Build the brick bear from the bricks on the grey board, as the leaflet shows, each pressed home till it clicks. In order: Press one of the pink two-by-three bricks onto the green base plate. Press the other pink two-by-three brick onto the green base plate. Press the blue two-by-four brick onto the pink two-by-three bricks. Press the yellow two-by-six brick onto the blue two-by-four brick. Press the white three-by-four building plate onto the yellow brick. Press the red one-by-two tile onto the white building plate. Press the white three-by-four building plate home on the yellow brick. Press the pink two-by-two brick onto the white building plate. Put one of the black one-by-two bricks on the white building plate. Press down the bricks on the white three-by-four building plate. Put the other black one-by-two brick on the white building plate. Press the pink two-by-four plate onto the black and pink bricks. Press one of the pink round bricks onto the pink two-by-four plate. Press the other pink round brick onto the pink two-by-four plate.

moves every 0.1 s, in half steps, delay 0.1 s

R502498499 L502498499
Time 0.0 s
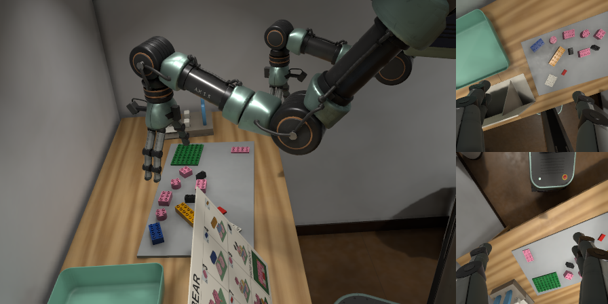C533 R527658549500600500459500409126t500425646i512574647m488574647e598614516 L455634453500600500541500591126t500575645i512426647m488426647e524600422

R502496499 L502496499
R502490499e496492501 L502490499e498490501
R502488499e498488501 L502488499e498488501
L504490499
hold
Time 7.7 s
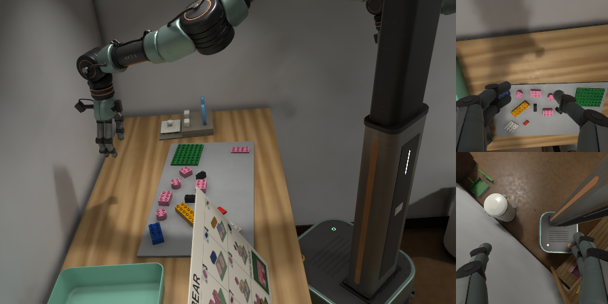C533 R634656606527594479431503428126t500425646i512574647m488574647e673583565 L408654504500600500514500599068t500544646i512458647m488458647e481571484

E562500
E596500
E624500
E641500
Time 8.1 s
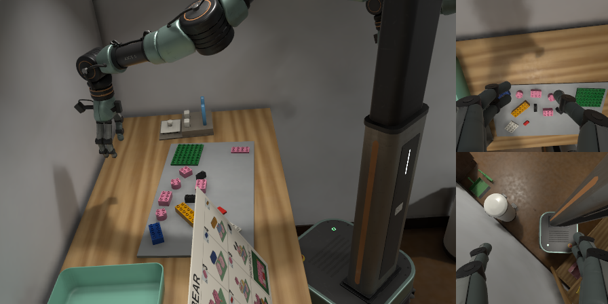C533 R633656606527594479431503428126t500425646i512574647m488574647e673583564 L408655504500600500514500599068t500544646i512458647m488458647e481571484

E644500
E632500
E606500
E569500
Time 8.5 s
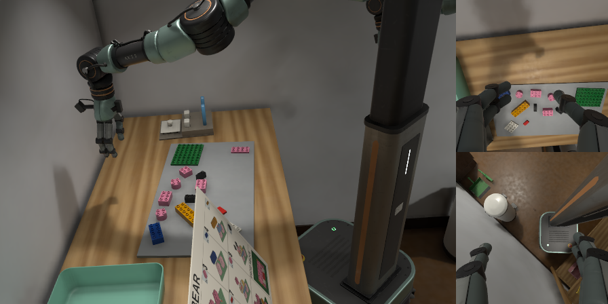C533 R633656606527594479431503428126t500425646i512574647m488574647e673583564 L408655504500600500514500599068t500544646i512458647m488458647e481571484

hold
hold
hold
hold
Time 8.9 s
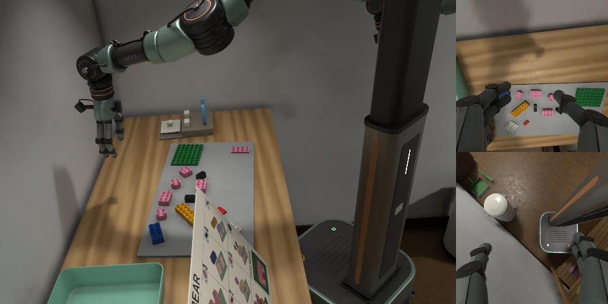C533 R633656606527594479431503428126t500425646i512574647m488574647e673583564 L408655504500600500514500599068t500544646i512458647m488458647e481571484

L502498500
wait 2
L510498502
L524500504
L543512503
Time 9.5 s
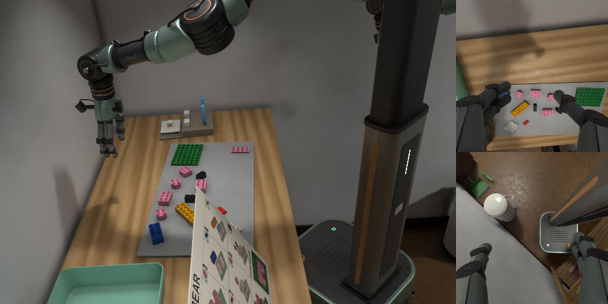C533 R633656606527594479431503428126t500425646i512574647m488574647e673583564 L410655504500600500514500599068t500544646i512458647m488458647e482570482

L557528504
L568544507
L574556509
L574566509
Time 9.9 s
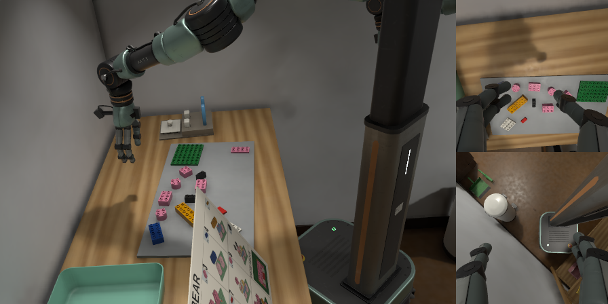C533 R633656606527594479431503428126t500425646i512574647m488574647e673583564 L425666505500600500514500599068t500544646i512458647m488458647e487568475

L566570507
L550566505
L532554504
L516534502
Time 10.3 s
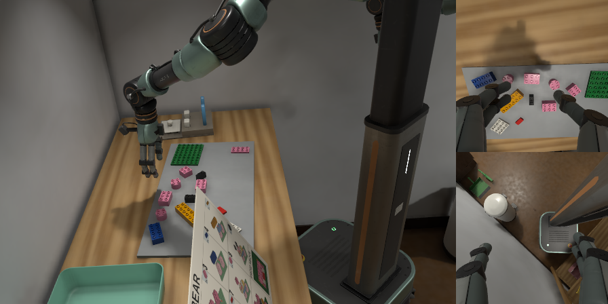C533 R633656606527594479431503428126t500425646i512574647m488574647e673583564 L434678506500600500514500599068t500544646i512458647m488458647e494577476

hold
hold
hold
hold
R502506500e498506500 L501504502e500508500
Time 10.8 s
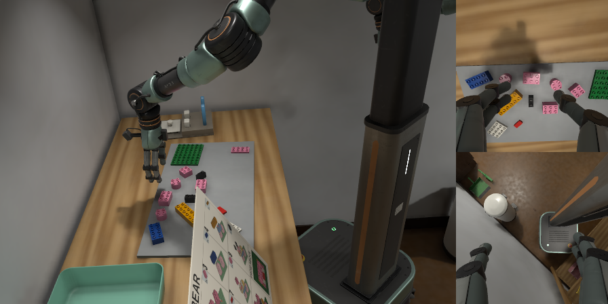C533 R633656606527594479431503428126t500425646i512574647m488574647e673583564 L434680506500600500514500599068t500544646i512458647m488458647e495579476

R502520500e498522500 L501518502e500522500
R501536502e500538500 L502536500e500538500
R501548502e498546500 L502546500e501548502
R501552502e498546500 L501550502e503554505
